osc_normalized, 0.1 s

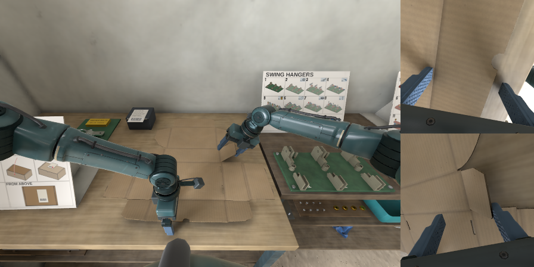R 571 -180 66, 21 40 -89, -12 -90 -43, 71. L 370 46 15, 0 0 -100, -99 13 0, 103. Base. Camera 112 -11 539, 77 -9 -63, -12 -99 0

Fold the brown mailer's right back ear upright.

[0.010, 0.091, 0.041, -0.062, 0.004, 0.000, -0.28, 0.000, 0.000, 0.000, 0.000, 0.000, 0.000, -0.88, 0.000, 0.000, 0.000]
